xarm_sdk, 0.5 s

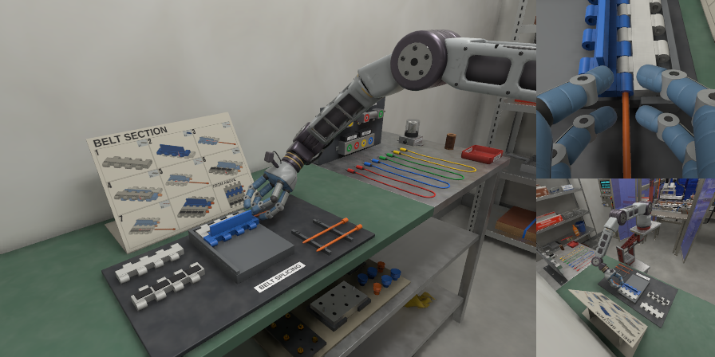R 493 -680 61, 79 14 -60, 17 -98 0, 17, tips 18 -16 147, 18 17 147, -18 16 146, -18 -16 146. Base. Camera 841 39 490, -44 -81 -39, -87 49 -3
arm.set_servo_cartesian([493.3, -680.0, 61.4, -179.6, -53.5, 9.7])
arm.set_gripper_position(113)
arm.move_thumb(18.4, -16.3, 146.7)
arm.move_index(18.4, 16.6, 147.0)
arm.move_middle(-18.4, 15.9, 146.4)
arm.move_ring(-18.4, -15.7, 146.3)
base.move(0.0, 0.0, 0.0)

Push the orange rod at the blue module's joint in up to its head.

arm.set_servo_cartesian([445.0, -688.6, 77.0, -179.7, -53.5, 9.7])
arm.set_gripper_position(36)
arm.move_thumb(18.4, -10.4, 146.8)
arm.move_index(18.4, 10.1, 147.0)
arm.move_middle(-18.4, 11.1, 146.5)
arm.move_ring(-18.4, -11.0, 146.5)
